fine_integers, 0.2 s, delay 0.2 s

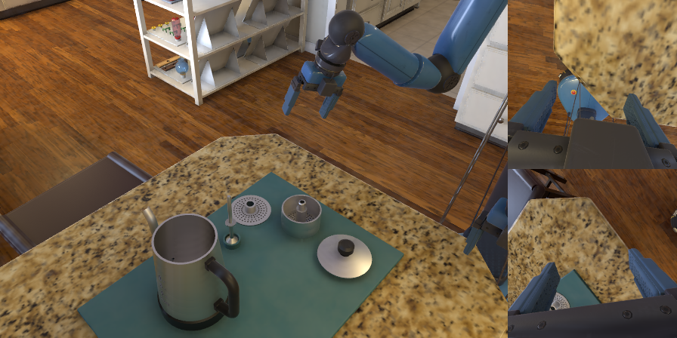R 466 -454 1049, 18 -27 -95, -84 46 -29, 94. L 528 62 981, 0 0 -100, 0 -100 0, 94. Base. Camera 1177 86 1629, -53 -54 -66, -71 71 -1
46555,-45375,104916,-15433,26666,-5045,9400,52845,6177,98136,-31414,-1,4,9400,0,0,0

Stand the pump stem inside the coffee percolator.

46772,-46111,105724,-16746,26304,-5519,9400,52845,6175,98136,-31415,0,2,9400,0,0,0
